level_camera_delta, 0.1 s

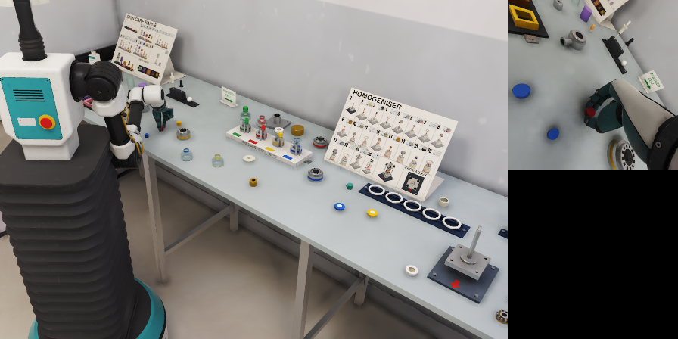R -385 995 1850, 0 100 0, 8 0 100, 16, tips 15 29 125, 24 60 127, 6 61 126, -10 40 67, -22 39 60. Base. Camera 1017, 1 55 84, 100 -2 0

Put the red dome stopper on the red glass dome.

R500500500500500500485t500505499i499498499m500499499r500500497l501500498 B500500500
